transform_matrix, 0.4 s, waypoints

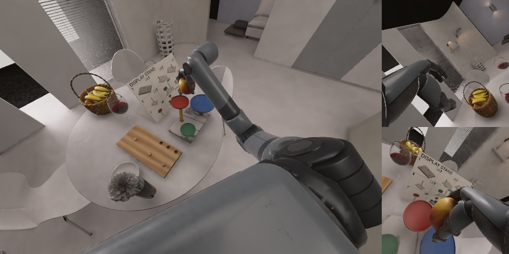R 625 -235 1026, 1 0 -100, 98 22 0, 76, tips 16 -3 124, 27 88 125, 6 91 125, -16 85 121. L 614 362 1238, 61 -9 -79, -77 19 -61, 60, tips 17 -9 124, 27 -85 125, 6 -85 125, -16 -85 121. Base. Head -24 55. Camera 116 -29 1449, 52 -23 -82, -41 -91 0
right matrix: -0.216 0.976 0.006 0.625 0.976 0.216 -0.004 -0.235 -0.006 0.005 -1.000 1.026; gripper: 0.076; thumb: 0.016 -0.003 0.124; index: 0.027 0.088 0.125; middle: 0.006 0.091 0.125; ring: -0.016 0.085 0.121
left matrix: -0.202 -0.768 0.607 0.614 -0.978 0.190 -0.086 0.362 -0.050 -0.611 -0.790 1.238; gripper: 0.060; thumb: 0.017 -0.009 0.124; index: 0.027 -0.085 0.125; middle: 0.006 -0.085 0.125; ring: -0.016 -0.085 0.121
base: 0.000 0.000 0.000
head: -0.424 0.967

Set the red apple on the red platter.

right matrix: -0.653 0.757 0.010 0.619 0.757 0.653 -0.001 -0.191 -0.007 0.007 -1.000 1.024; gripper: 0.061; thumb: 0.017 0.011 0.126; index: 0.026 0.075 0.125; middle: 0.005 0.084 0.124
left matrix: -0.202 -0.768 0.607 0.613 -0.978 0.190 -0.085 0.362 -0.050 -0.611 -0.790 1.238; ring: -0.017 -0.086 0.121
